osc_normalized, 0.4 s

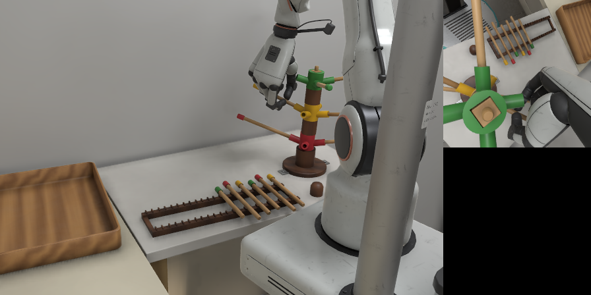R 564 -327 185, 19 -50 -85, -6 85 -52, 0, tips 24 53 155, 26 78 158, 9 64 89, -14 61 80, -31 60 72. Base. Camera -328 658 617, 70 -59 -40, -64 -77 2

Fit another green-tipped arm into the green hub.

[0.000, 0.000, 0.000, 0.000, 0.000, 0.000, 0.91, 0.002, -0.033, -0.002, -0.006, 0.040, -0.006, 0.000, -0.007, 0.052, 0.002, -0.022, 0.030, -0.004, -0.014, 0.027, 0.000, 0.000, 0.000]
